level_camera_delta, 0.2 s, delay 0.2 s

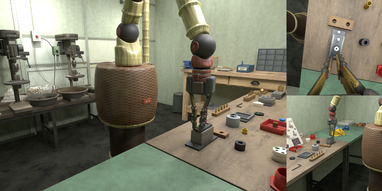R 202 268 658, 0 100 0, 86 0 -51, 13. Base. Camera 1174, 0 23 97, 100 1 0

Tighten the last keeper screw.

R500500500499496500494 B500500500
